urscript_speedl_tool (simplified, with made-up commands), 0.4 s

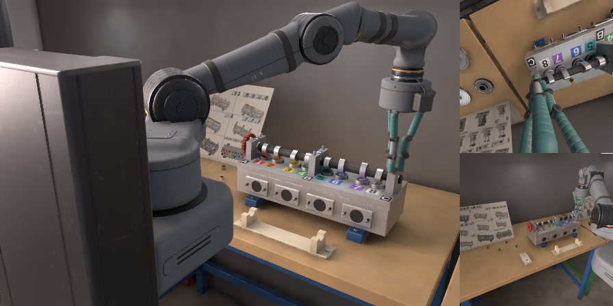R 381 351 878, 0 100 0, -97 0 26, 12. Base. Camera 1359, 0 34 94, 100 0 0

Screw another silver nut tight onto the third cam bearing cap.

speedl(in_tool([0.000, 0.000, 0.001, 0.00, 0.00, 2.08]), a=5)
rq_move(211)
set_base([0.000, 0.000, 0.000])
